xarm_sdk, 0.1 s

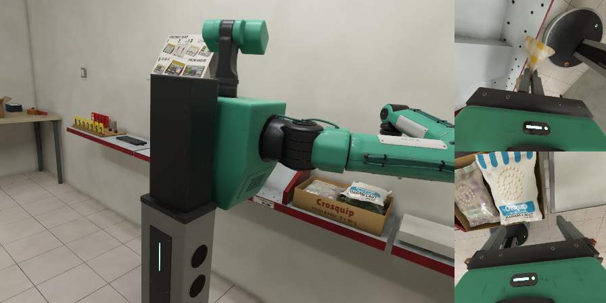R 506 -403 203, 1 0 -100, 0 -100 0, 110. L 428 99 150, -1 4 -100, -97 -23 0, 5. Base. Camera -616 -511 496, 78 57 -26, 60 -79 8
right.set_servo_cartesian([505.9, -403.2, 203.3, -179.8, -0.6, -0.2])
right.set_gripper_position(850)
left.set_servo_cartesian([427.8, 99.4, 150.1, -179.9, 2.3, -76.6])
left.set_gripper_position(40)
base.move(0.0, 0.0, 0.0)

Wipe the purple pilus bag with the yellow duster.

right.set_servo_cartesian([506.4, -403.5, 204.4, -179.8, -0.6, -0.2])
left.set_servo_cartesian([422.3, 44.4, 150.3, -180.4, 2.1, -81.9])
left.set_gripper_position(0)
